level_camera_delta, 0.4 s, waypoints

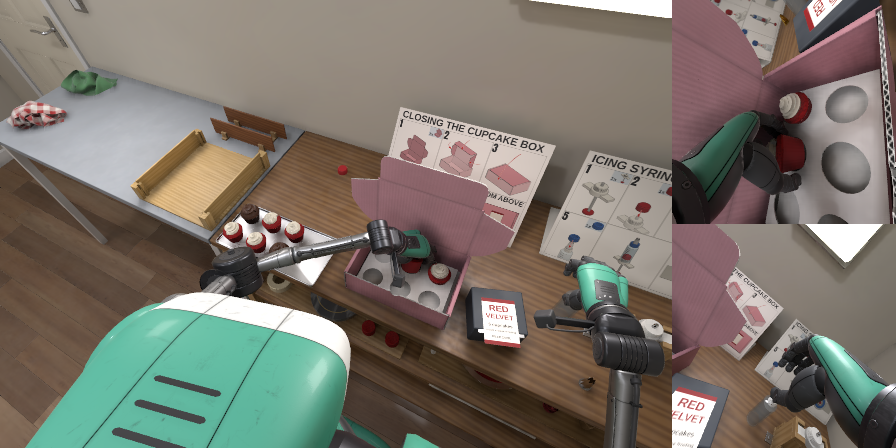R 416 673 343, 14 90 41, 29 -44 85, 34, tips 15 23 125, 21 71 125, 4 71 125, -12 72 122, -28 74 110. L 148 870 530, -5 97 22, -98 0 -21, 63, tips 15 -8 124, 24 -86 125, 6 -86 125, -10 -41 63, -21 -39 58. Base. Camera 913, -5 79 61, 100 7 0

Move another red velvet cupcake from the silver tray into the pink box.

R500500500500500500501t500500500i500500500m500500500r500500500l500500500 L500498499500500500501t500500500i500501500m500500500r500501504l500499501 B500500500
